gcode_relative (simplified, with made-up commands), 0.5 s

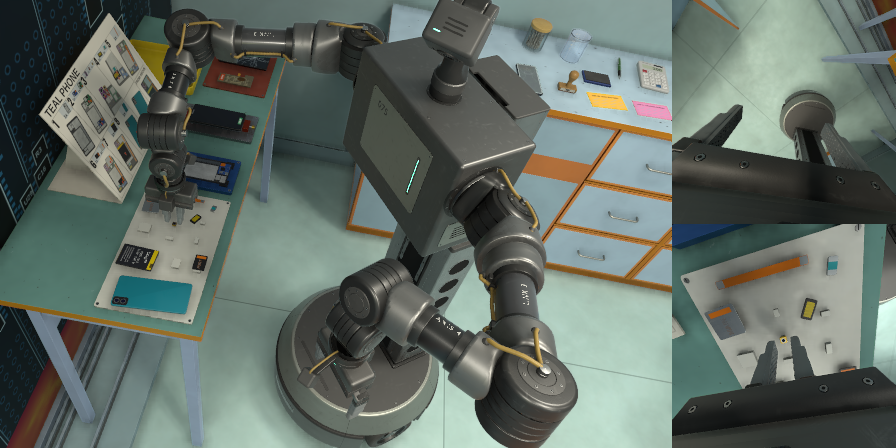R 514 -271 841, 0 0 -100, -81 58 0, 20. L 408 335 1039, 0 0 -100, 0 -100 0, 110. Base. Camera 738 651 2011, -39 -50 -77, -88 46 15

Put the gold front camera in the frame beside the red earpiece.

T1 G91 G1 X0.4 Y0.5 Z-10.7 A0.0 B0.0 C-0.3 S20.0
